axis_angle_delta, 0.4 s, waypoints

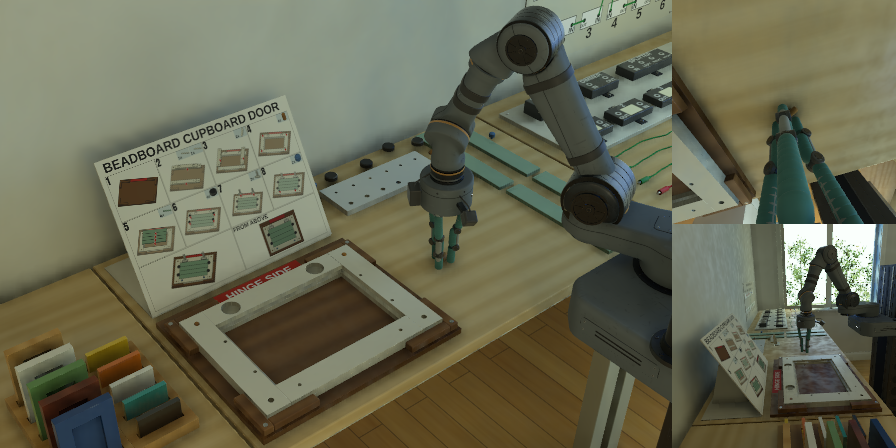R 465 156 794, 2 -5 -100, 47 -88 5, 21. Base. Camera -551 1215 1906, 64 -50 -58, -62 -79 0

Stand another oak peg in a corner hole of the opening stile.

position: 0.0 0.0 -0.1; rotation: -0.96 -0.25 -0.10 0.1; gripper: 1.0
base: 0.0 0.0 0.0
